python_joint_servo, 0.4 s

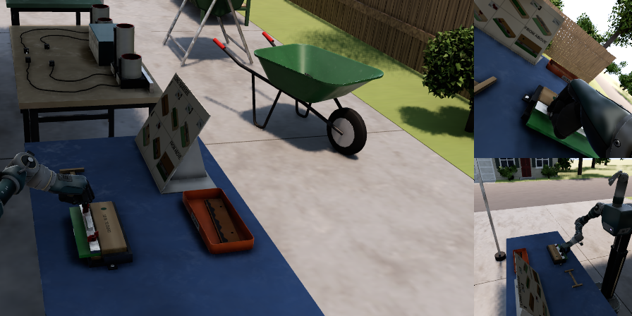R joints 14 47 -56 128 -14 -67 74, 448 -90 55, 33 9 -94, 94 0 34, 0, tips 21 44 80, 17 47 124, 6 43 75, -10 40 67, -22 39 60. Torso joints 781. Base. Camera 266 -1697 999, 34 84 -43, 94 -33 8
arm.servo_j([0.252, 0.816, -0.973, 2.241, -0.249, -1.168, 1.297])
arm.gripper.move(0.000)
arm.move_thumb(0.021, 0.044, 0.080)
arm.move_index(0.017, 0.047, 0.124)
arm.move_middle(0.006, 0.043, 0.075)
arm.move_ring(-0.010, 0.040, 0.067)
arm.move_little(-0.022, 0.039, 0.060)
torso.move(0.781)
base.move(0.000, 0.000, 0.000)

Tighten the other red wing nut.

arm.servo_j([0.281, 0.822, -0.953, 2.202, -0.203, -1.132, 1.283])
arm.move_thumb(0.021, 0.045, 0.080)
arm.move_index(0.017, 0.051, 0.125)
arm.move_little(-0.022, 0.039, 0.061)
